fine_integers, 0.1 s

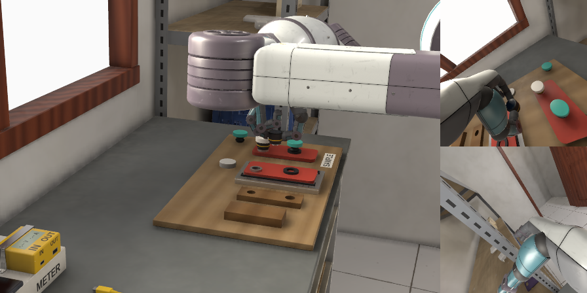R 467 -582 415, 65 -65 -39, -73 -68 -10, 119, tips 21 -14 152, 30 130 154, 6 130 155. L 491 -261 83, 1 0 -100, -100 10 -1, 14, tips 24 -34 133, 26 -81 135, 9 -55 79. Camera 485 1124 535, 9 -94 -32, -99 -11 4
46706,-58221,41455,21255,-10108,14669,11900,2138,-1357,15192,2994,12957,15361,578,13025,15452,49115,-26101,8287,-21076,23199,-107,1399,2438,-3355,13343,2605,-8069,13550,877,-5519,7915

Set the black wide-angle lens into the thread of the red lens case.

46669,-58199,41482,21245,-10111,14663,11900,2124,-1353,15192,2996,12954,15362,572,13023,15453,51423,-20774,7625,-21678,22672,30,0,2511,-3820,13202,2689,-7507,13361,877,-5475,7938
